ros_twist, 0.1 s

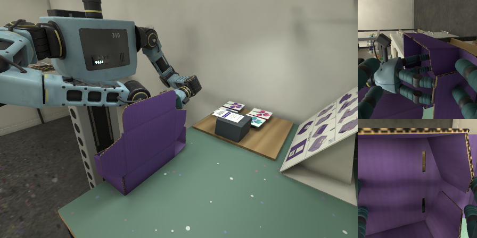R 411 -40 36, 0 31 -95, -2 95 31, 112, tips 19 -69 130, 19 66 131, -19 66 131, -19 -69 130. L 353 53 114, 2 -95 -32, -1 32 -95, 83, tips 19 50 131, 19 -50 131, -19 -50 131, -19 51 131. Base. Camera 803 -405 416, -55 70 -45, 77 63 3

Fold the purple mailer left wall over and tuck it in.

right_twist: {linear: {x: 0.002, y: -0.004, z: -0.001}, angular: {x: 0.00, y: 0.00, z: 0.00}}
right_gripper: {position: 0.112}
right_thumb: {thumb_x: -0.009, thumb_y: 0.009, thumb_z: 0.009}
right_index: {index_x: 0.000, index_y: 0.000, index_z: 0.000}
right_middle: {middle_x: 0.000, middle_y: 0.000, middle_z: 0.000}
right_ring: {ring_x: 0.000, ring_y: 0.000, ring_z: 0.000}
left_twist: {linear: {x: -0.006, y: 0.086, z: -0.018}, angular: {x: 0.00, y: 0.00, z: 0.00}}
left_gripper: {position: 0.084}
left_thumb: {thumb_x: 0.000, thumb_y: 0.000, thumb_z: 0.000}
left_index: {index_x: 0.000, index_y: 0.000, index_z: 0.000}
left_middle: {middle_x: 0.000, middle_y: 0.000, middle_z: 0.000}
left_ring: {ring_x: 0.000, ring_y: -0.010, ring_z: 0.002}
cmd_vel: {linear: {x: 0.000, y: 0.000}, angular: {z: 0.00}}
